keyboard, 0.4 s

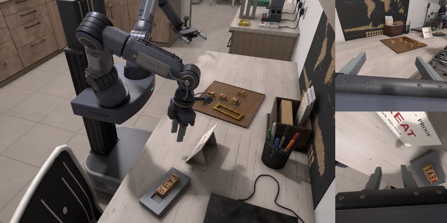R 28 594 657, -15 99 -8, 36 -1 -93, 42. L 172 563 1476, 44 7 -89, -90 5 -44, 110. Base. Camera 1450, -1 60 80, 100 1 0

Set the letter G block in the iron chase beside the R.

R> d32 f1 w102 i2 e16 l10
